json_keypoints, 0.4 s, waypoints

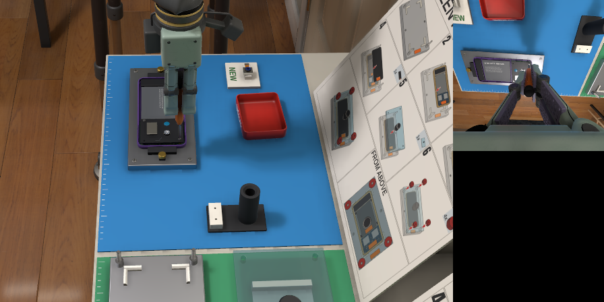R 741 57 105, 0 0 -100, 99 11 0, 9. Camera 1552 73 851, -69 5 -72, 2 100 5
{"arm": {"points": [741.0, 56.5, 225.0, 726.8, 55.2, 105.0, 755.7, 58.3, 105.1]}}

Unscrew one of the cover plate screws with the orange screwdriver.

{"arm": {"points": [742.0, 55.5, 224.0, 735.2, 48.3, 104.0, 748.8, 63.5, 104.1]}}
